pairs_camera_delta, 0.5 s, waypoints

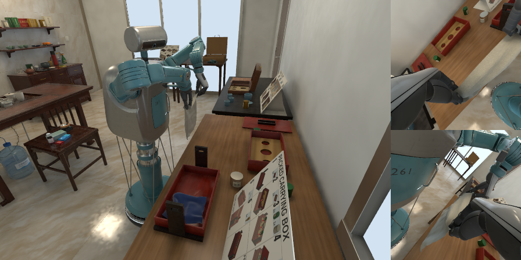R -47 -129 1091, 2 88 47, 26 -46 85, 0, tips 12 39 125, 20 45 124, 2 47 125. L 11 -225 1270, -40 72 56, -85 -53 7, 0, tips 15 -45 125, 26 -50 126, 4 -46 125. Base. Camera 664, -3 -88 -47

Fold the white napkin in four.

R: position x=+16 y=+9 z=+0 thumb thumb_x=+6 thumb_y=+23 thumb_z=-9 index index_x=-1 index_y=-11 index_z=-5 middle middle_x=+2 middle_y=-7 middle_z=-3 | L: position x=+16 y=+9 z=+0 thumb thumb_x=+2 thumb_y=-22 thumb_z=-9 index index_x=-7 index_y=+15 index_z=-7 middle middle_x=+1 middle_y=+5 middle_z=-4 | base forward=+0 left=+0 turn_left=+0.0
